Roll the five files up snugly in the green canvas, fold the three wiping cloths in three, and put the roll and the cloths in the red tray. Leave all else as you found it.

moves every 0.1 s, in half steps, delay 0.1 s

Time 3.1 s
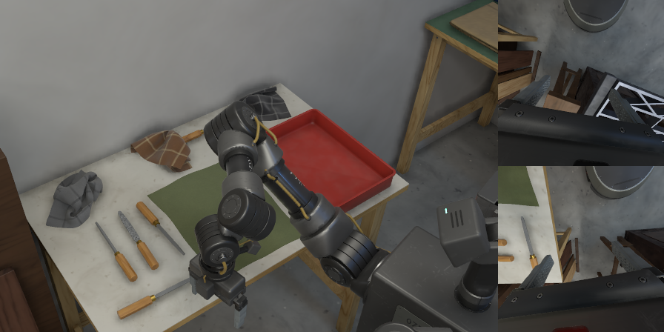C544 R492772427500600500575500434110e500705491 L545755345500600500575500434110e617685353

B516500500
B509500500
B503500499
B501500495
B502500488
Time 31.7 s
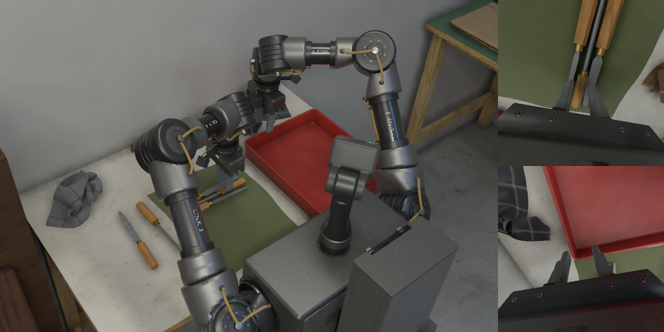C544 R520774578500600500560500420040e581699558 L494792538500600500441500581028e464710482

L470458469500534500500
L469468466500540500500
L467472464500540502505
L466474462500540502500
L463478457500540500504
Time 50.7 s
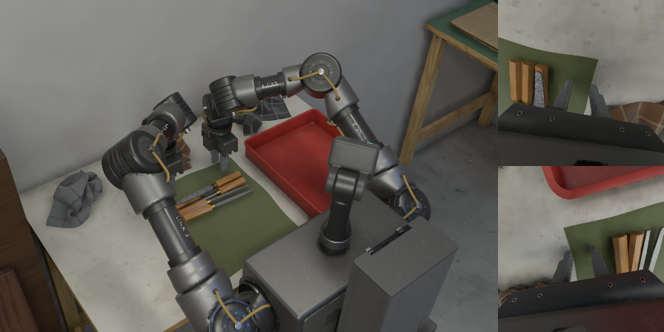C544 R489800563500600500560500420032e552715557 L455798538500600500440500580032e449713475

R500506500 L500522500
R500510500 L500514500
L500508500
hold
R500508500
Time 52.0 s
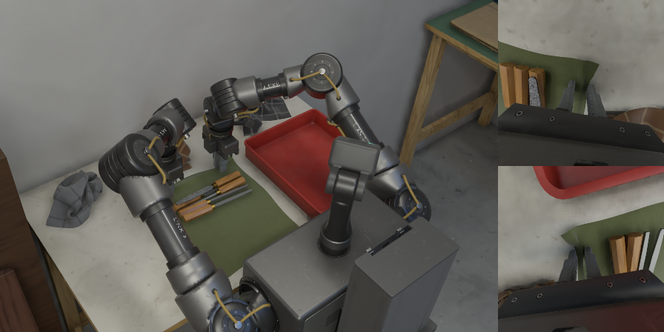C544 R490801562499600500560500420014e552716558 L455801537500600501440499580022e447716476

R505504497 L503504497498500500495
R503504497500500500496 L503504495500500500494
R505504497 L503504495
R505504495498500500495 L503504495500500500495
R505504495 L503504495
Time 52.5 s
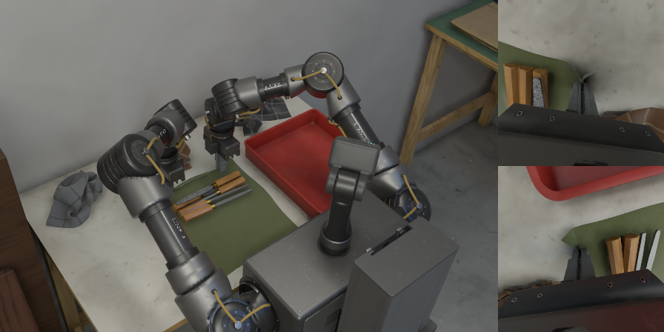C544 R491801562499600501560501420004e553716558 L456801536500600501440499580004e446716475

R503504495 L503504495
R503504497
hold
hold
hold
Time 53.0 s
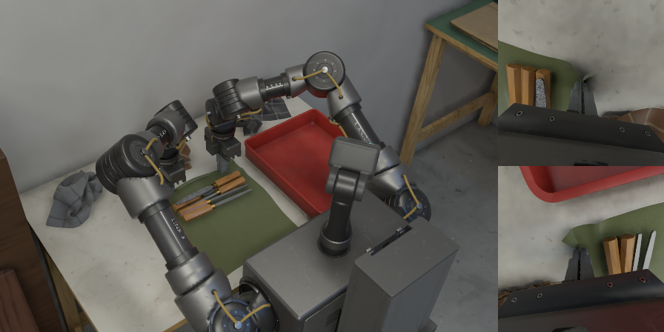C544 R491801561500600500560500420002e553716558 L456801536500600501440499580002e446715474

hold
hold
hold
hold
hold
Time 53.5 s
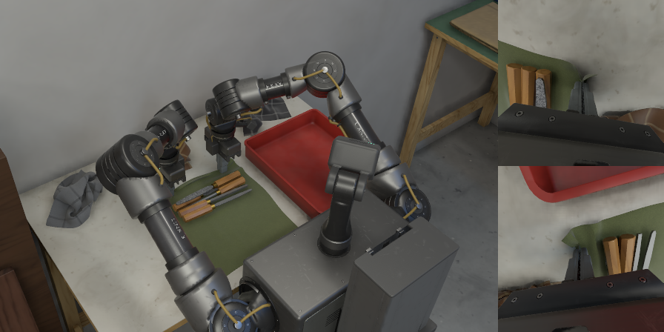C544 R491801561500600500560500420002e553716558 L456801536500600501440499580002e446715474

hold
hold
hold
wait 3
R500498500 L500498498
R500490500 L502490498
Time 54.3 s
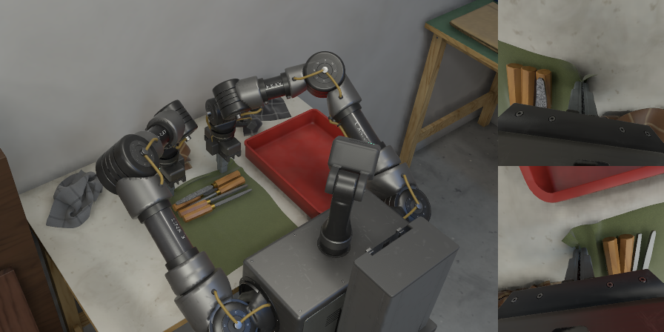C544 R491801561500600500560500420002e553716558 L456801536500600501440499580002e446715474

R500480500 L503480497
R502472498502500500500 L503472495
R505468497503500503500 L506470491503500503500
R506470493507500506500 L507472489505500505500
R508474490510500508500 L508474490510500508500
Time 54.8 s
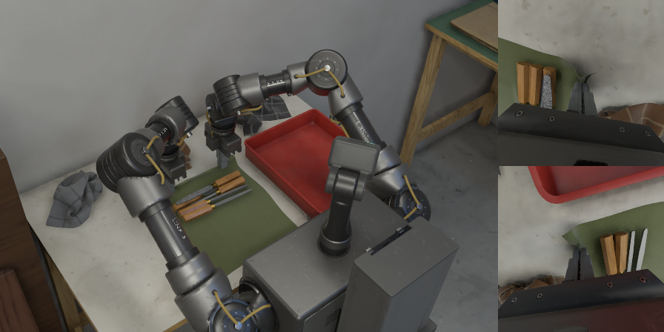C544 R492797560499600500560501420002e555713557 L457797535500600501440499580002e447712472

R509478486514500509500 L511476488514500511500e495472468
R512480484516500512500 L512478484516500512500e494472464
R512482482518500512500 L512480482518500512500e493474466
R514484483518500512500 L514484483518500512500
R514484483517500514500 L514486483518500512500
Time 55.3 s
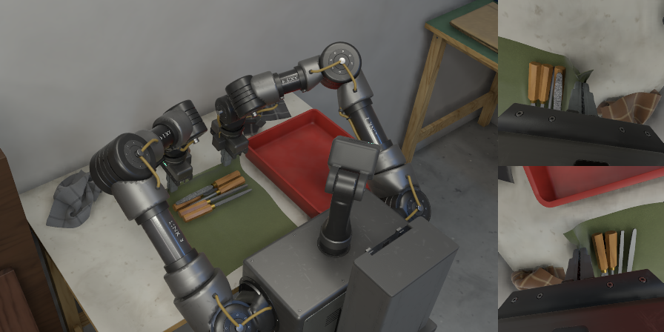C544 R494791557490599513559517421002e561707557 L460790531490599513441483579002e446706465

R515488481517500514500 L515488481517500514500
R515492481517500514500e518476485 L515492479517500514500
R515496481519500515500e510478482 L515496479519500515500
R515498479519500515500 L513498478519500515500
R515500479519500515500 L515500481519500515500
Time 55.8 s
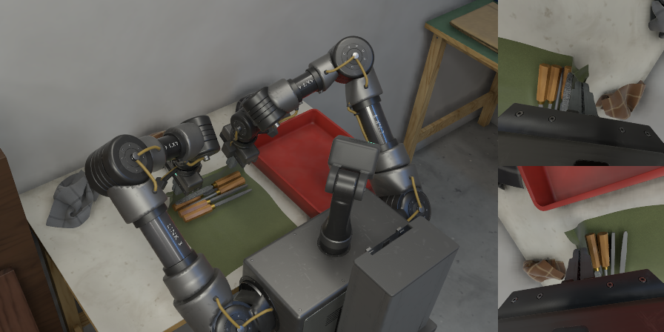C544 R498788552478593529556536425002e567701554 L463788526478593529444464575002e446701459

R517502479519500515500 L517502481519500515500
R517504479518500512500 L517506479517500514500
R515506481516500510500 L515506479514500511500
R510508484512500509500 L510506484510500508500
R507506489507500506500 L507506489507500506500
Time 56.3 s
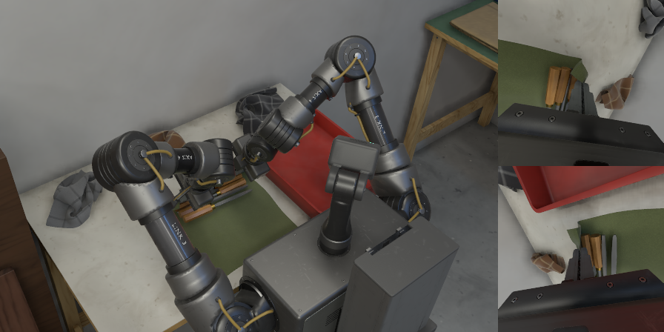C544 R502789547467584543551554433002e565698549 L467789521468584543449446567002e450698458

R505504495
L502502498
hold
hold
hold
hold
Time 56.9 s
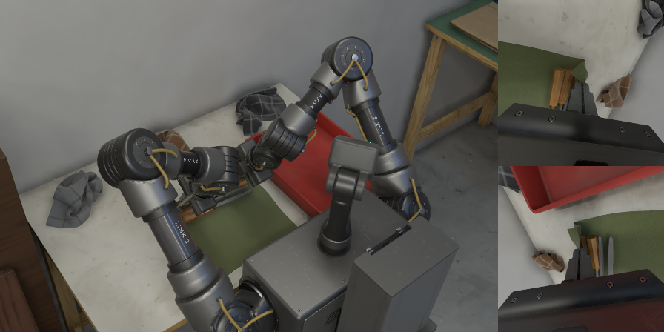C544 R503790546465582545549557434002e563697547 L468790520466582546451443566002e452697460

hold
R503500497 L503500497
R506500491498502498500 L506500491498500498500
R511502486497500497500 L511502486497500497500
R512502482495500495500 L513502480495500497500
R515502481493500494500 L515502479493500494500e504492491
R515502479491500494500 L515502479491500494500e503492488
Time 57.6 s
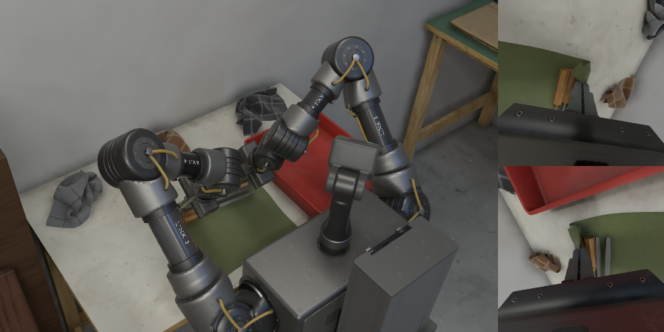C544 R505790543468584543551554433002e564697546 L471790517467584543450446567002e452697459

R517504479491500494500 L515504479491500494500
R515504481491500494500 L515504481491500494500
R512504484493500494500 L512504484493500494500
R509504488495500495500 L508502490493500494500
R506502493497500497500 L503502495
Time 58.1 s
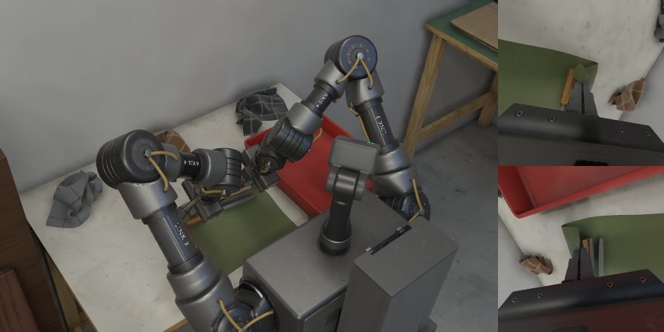C544 R508791538472588537553547429002e565696547 L474791512472588538447453571002e452696457

hold
R500500500 L500500498
hold
hold
hold
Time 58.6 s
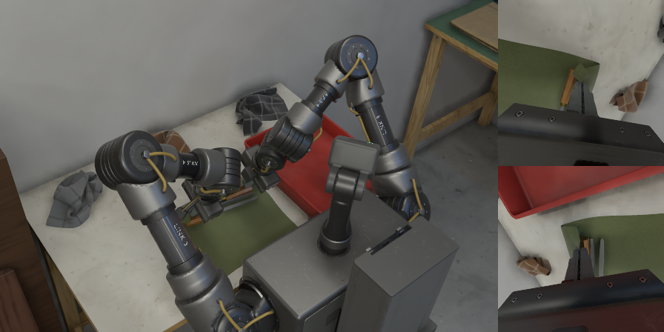C544 R509791538473589536554545429002e566696547 L474791512473589536446455571002e451696456

hold
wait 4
R503500497498500498500 L503500497498500500500
R506500493495500497500 L506500493495500497500
R509502488491500494500 L509502488491500494500
R512504484488500491500 L512504484488500491500
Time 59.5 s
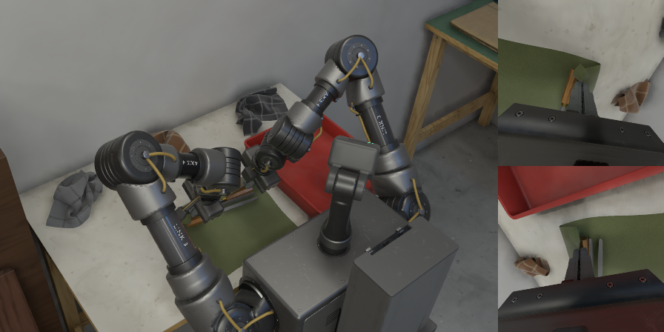C544 R509791537474590534554543428002e566696548 L475791511474590534446457572002e451696456

R515506481484500488500 L515506481484500488500
R515506481482500488500e510504512 L514506483483500486500
R511508486486500489500e506504510 L511508486484500488500
R506506491490500492516 L508506490490500492516
R503504495493500494500 L504504493495500495500
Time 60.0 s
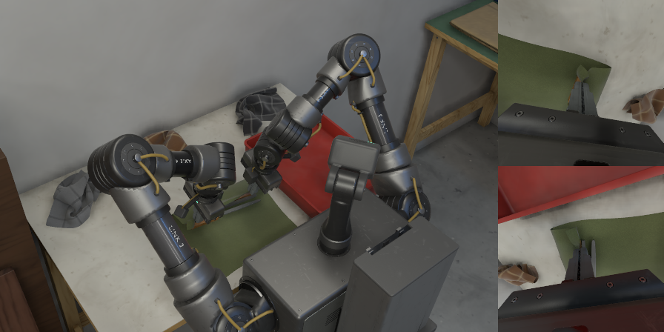C544 R513793533483596523558529423002e568697550 L478793507483596522443472577002e448697456

hold
hold
hold
hold
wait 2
R498496500495500497506 L500498502495500497506
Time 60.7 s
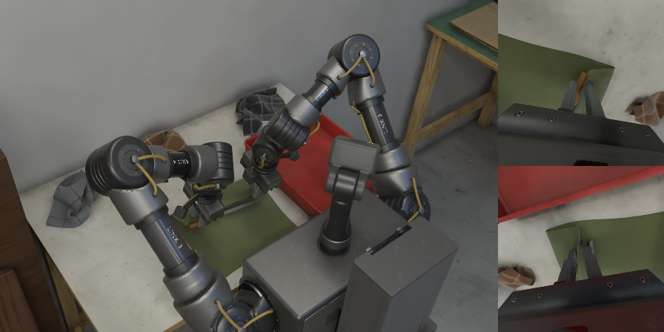C544 R513793532485597521558526423018e568698551 L478793506485596521442474577018e447698455

R496494501490500492515 L499496504488500491515
R493496505482500488500 L498494508481500485500
R493498505477500483512 L498496510477500483505
R491498504473500482500 L498498510475500482500e493514515
R491500504474500480504 L498502508475500482504e498514520
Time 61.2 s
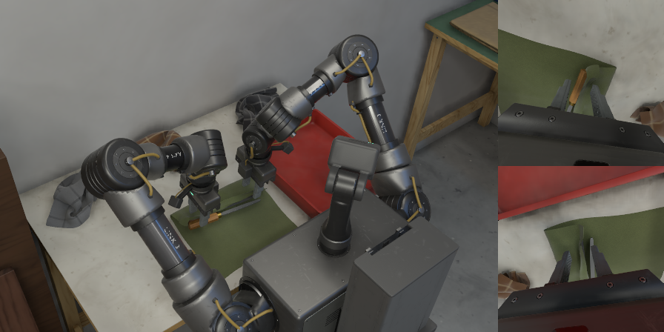C544 R511792533494600507560509420038e568701555 L478792508495600508440491580038e444701456

R491506502474500480500 L502506509473500482500
R492508498475500482500 L503508507475500482500
R500508492483500486500 L508508500481500485500
R508506481490500492500 L517506489488500491500
R514502474 L521502480
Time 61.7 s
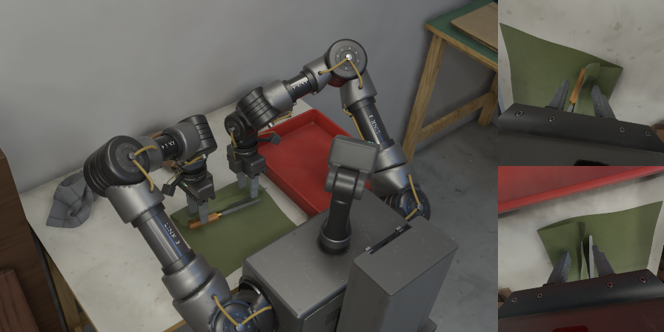C544 R510794532510599488559484421042e564707558 L479794509509599487441516579042e444705462

R516500475498500500500 L519500478
R517500477 L517500477
R517502479 L517500479
R517502479 L515502477
R517502479e507496497 L515502477
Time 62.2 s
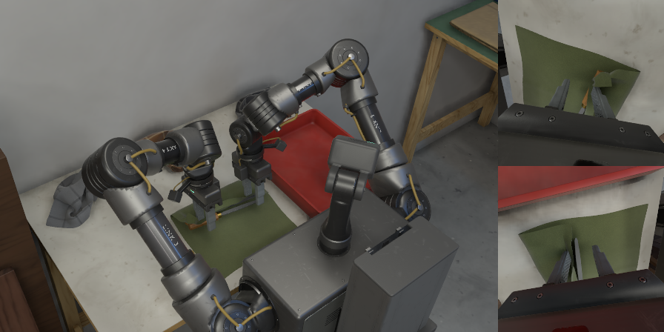C544 R514794526510599486559483421042e565707559 L484794503510599486441517579042e443706461

R517502477 L517504477
R515502477500500500505 L517502479500500500505
R515496481 L515498481502500500500
R514492485503500503503 L512492484504500501503
R509488488 L509488488503500503500
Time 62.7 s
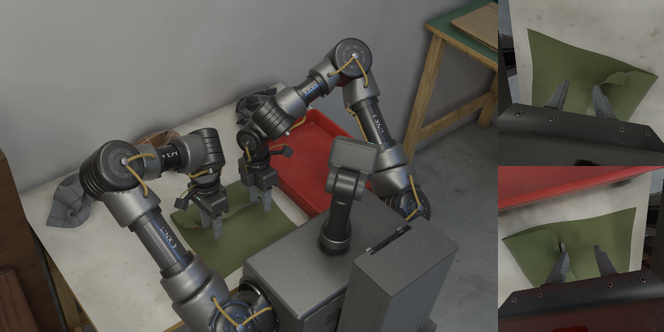C544 R518794521510599487559483421047e566707559 L487794498510599487441516579047e442706460

R506490491503500503500 L506488491
R501494496
R500498500 L500498500
hold
hold
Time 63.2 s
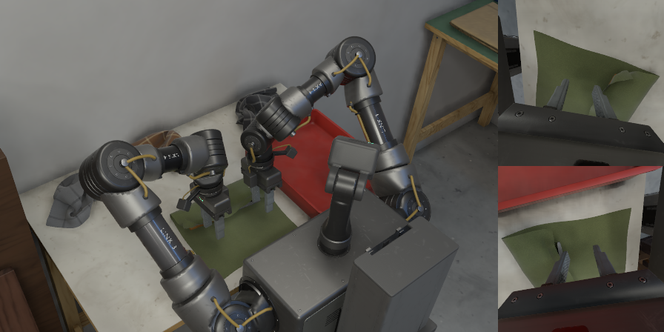C544 R519792520508599489559486421045e568705558 L488792497508599489441514579045e442704458

hold
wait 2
R493494505502500500505 L498494508503500503505e507490495
R487488511505500503526 L495488515505500503525e513486497
R479484522509500506500 L488486528509500506500e515484497
R473486531510500508539 L480486536511500507540
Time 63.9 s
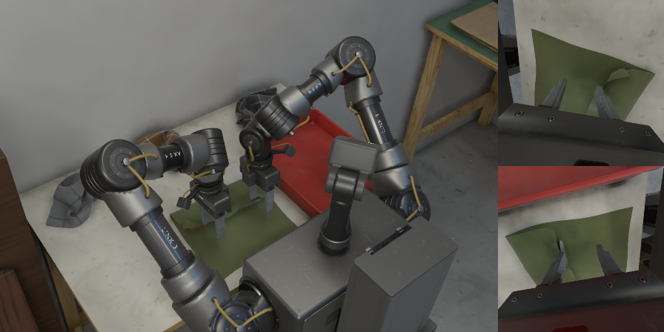C544 R518791521507599490560488421063e568704557 L488791498507599490441512580060e443703457

R469492538510500508500 L474490541510500508532
R470496541510500508525 L470496541510500508526
R470500541509500506500 L470502541508500508500
R473506537505500503500 L471506537
R477518532 L477518532
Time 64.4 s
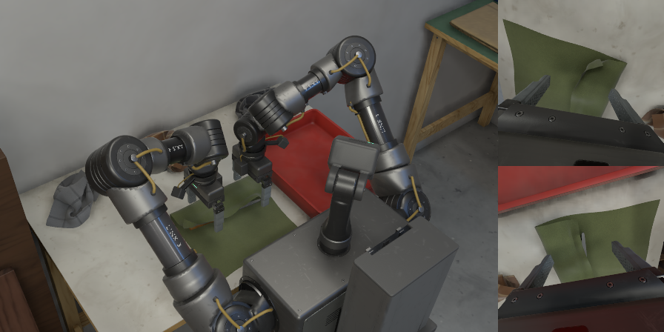C544 R511789530501600499560498420110e567703555 L482789508501600499440501580110e446701459

R483530523e485514505 L482530525502500500500
R489540512502500500500 L491540514
R495542505 L495542505
R500538500 L500536500
R500528502500500500494 L500526500500500500494
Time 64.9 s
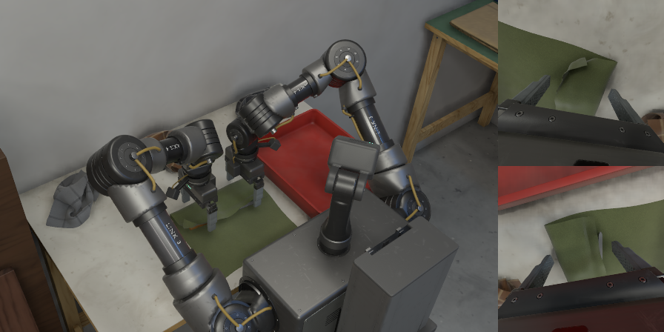C544 R507797535500600500560500420110e562707557 L478797513500600500440500580110e444706464

R499514504 L497514503
R497504505 L495506505e502500502
R494500507500500502494 L494500507
R494500509500500500494 L496498507
R494500507500500500494 L496500507
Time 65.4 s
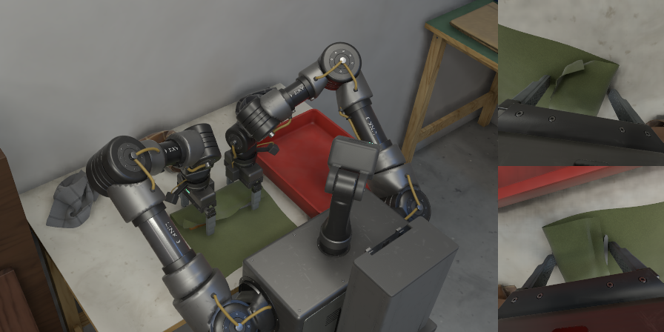C544 R506801536500600500560500420102e561709558 L477801514500600500440500580110e444708465

R495498505500500500494 L495500505500500500494
R497500503500500500494 L495500503
R499500504500500500494 L497500503500500500494
R500500502500500500494
R498500502500500500494 L500500502500500500494
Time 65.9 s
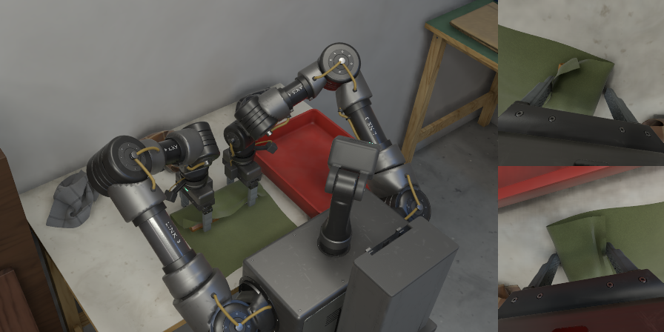C544 R505801538500600500560500420086e561710558 L476801516500600500440500580094e444708466

R498500500500500500494
R500500500500500500494 L500500500500500500494
R500498500500500500494
R500498500500500500495 L500500500500500500494
hold
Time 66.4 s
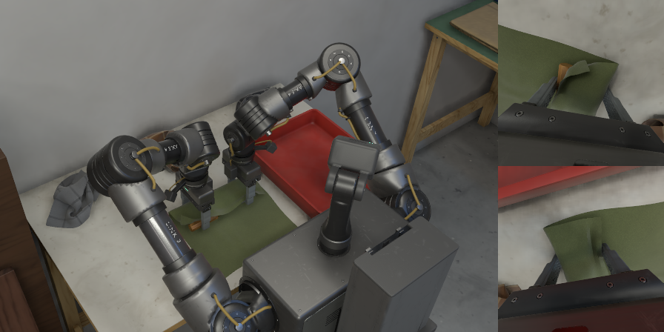C544 R505801538500600500560500420072e561710558 L476801516500600500440500580082e444709466

L500500500500498500493
hold
hold
hold
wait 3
R500500500503500503495 L500498500503500503494
